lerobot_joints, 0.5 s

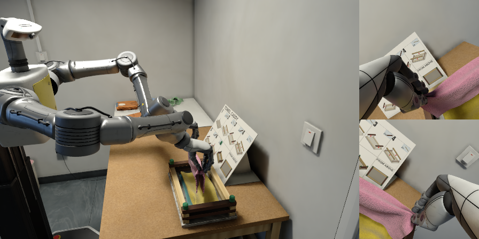R joints 74 68 -80 89 -123 44 -125, 730 -307 218, 14 0 -99, 99 0 14, 1, tips 16 37 135, 23 54 135, 6 54 137, -11 52 132. L joints 98 19 -108 86 48 -61 111, 732 -107 218, 14 0 -99, -99 0 -14, 2, tips 16 -35 134, 27 -50 134, 8 -55 138, -11 -51 132. Torso joints 780. Base. Camera 492 -1099 771, 17 90 -39, 98 -20 -2
{"right_j1.pos": 73.5, "right_j2.pos": 68.3, "right_j3.pos": -79.6, "right_j4.pos": 89.5, "right_j5.pos": -123.2, "right_j6.pos": 44.0, "right_j7.pos": -124.8, "right_grip.pos": 1, "right_thumb_x.pos": 16.2, "right_thumb_y.pos": 36.6, "right_thumb_z.pos": 134.8, "right_index_x.pos": 23.0, "right_index_y.pos": 53.8, "right_index_z.pos": 135.5, "right_middle_x.pos": 6.5, "right_middle_y.pos": 54.0, "right_middle_z.pos": 137.1, "right_ring_x.pos": -11.0, "right_ring_y.pos": 51.6, "right_ring_z.pos": 131.6, "left_j1.pos": 97.5, "left_j2.pos": 18.8, "left_j3.pos": -108.1, "left_j4.pos": 86.4, "left_j5.pos": 48.1, "left_j6.pos": -61.1, "left_j7.pos": 110.8, "left_grip.pos": 1, "left_thumb_x.pos": 16.0, "left_thumb_y.pos": -34.9, "left_thumb_z.pos": 134.4, "left_index_x.pos": 27.0, "left_index_y.pos": -49.9, "left_index_z.pos": 134.3, "left_middle_x.pos": 8.1, "left_middle_y.pos": -55.3, "left_middle_z.pos": 137.5, "left_ring_x.pos": -11.0, "left_ring_y.pos": -51.2, "left_ring_z.pos": 131.7, "t1.pos": 780.2, "forward.pos": 0.0, "left.pos": 0.0, "turn_left.pos": 0.0}

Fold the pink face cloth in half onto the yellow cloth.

{"right_j1.pos": 73.9, "right_j2.pos": 63.6, "right_j3.pos": -79.5, "right_j4.pos": 79.7, "right_j5.pos": -121.1, "right_j6.pos": 40.5, "right_j7.pos": -129.8, "right_grip.pos": 0, "right_thumb_x.pos": 19.1, "right_thumb_y.pos": 60.0, "right_thumb_z.pos": 126.2, "right_index_x.pos": 21.3, "right_index_y.pos": 40.0, "right_index_z.pos": 129.5, "right_middle_x.pos": 6.2, "right_middle_y.pos": 44.9, "right_middle_z.pos": 131.8, "right_ring_x.pos": -11.0, "right_ring_y.pos": 51.6, "right_ring_z.pos": 131.7, "left_j1.pos": 95.7, "left_j2.pos": 16.0, "left_j3.pos": -107.8, "left_j4.pos": 75.5, "left_j5.pos": 49.2, "left_j6.pos": -56.4, "left_j7.pos": 104.5, "left_grip.pos": 0, "left_thumb_x.pos": 18.9, "left_thumb_y.pos": -59.4, "left_thumb_z.pos": 125.5, "left_index_x.pos": 21.6, "left_index_y.pos": -40.4, "left_index_z.pos": 130.3, "left_middle_x.pos": 6.1, "left_middle_y.pos": -44.8, "left_middle_z.pos": 132.0, "left_ring_x.pos": -11.0, "left_ring_y.pos": -51.6, "left_ring_z.pos": 131.5, "t1.pos": 780.2, "forward.pos": 0.0, "left.pos": -0.1, "turn_left.pos": 0.0}
